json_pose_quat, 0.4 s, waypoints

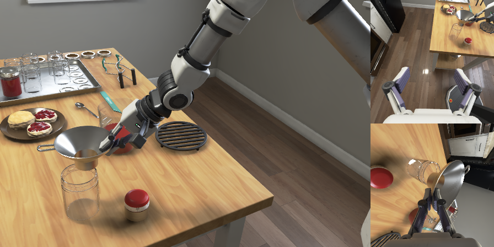R 679 -209 1113, 66 14 -74, 70 23 67, 5. L 545 269 1255, 58 -51 -64, -66 -75 0, 96. Camera 365 409 1596, 18 -84 -51, -96 -26 8
{"right": {"position": [0.679, -0.209, 1.113], "rotation": [0.238, 0.557, 0.748, 0.273], "gripper": 0.005}, "left": {"position": [0.545, 0.269, 1.255], "rotation": [0.152, 0.847, -0.319, 0.398], "gripper": 0.096}}

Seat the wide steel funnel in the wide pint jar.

{"right": {"position": [0.692, -0.197, 1.111], "rotation": [0.233, 0.544, 0.756, 0.280], "gripper": 0.001}, "left": {"position": [0.544, 0.269, 1.256], "rotation": [0.151, 0.846, -0.319, 0.398]}}
